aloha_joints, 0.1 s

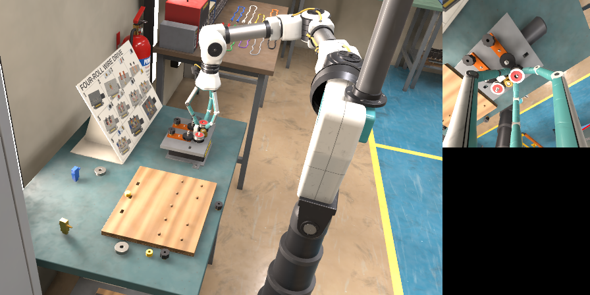R joints 94 78 -105 106 -93 79 2, 427 -380 110, 0 0 -100, -89 -45 -1, 30, tips 0 -21 199, 19 11 199, -19 11 199. Torso joints 432. Camera 85 879 918, 17 -80 -57, -95 -29 12
[1.649, 1.361, -1.828, 1.859, -1.615, 1.381, 0.036, 0.17, 0.000, -0.021, 0.199, 0.019, 0.011, 0.199, -0.019, 0.011, 0.199, 0.432]

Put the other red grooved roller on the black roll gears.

[1.641, 1.358, -1.832, 1.853, -1.618, 1.371, 0.033, 0.09, 0.000, -0.008, 0.195, 0.002, 0.000, 0.193, -0.002, 0.001, 0.193, 0.432]
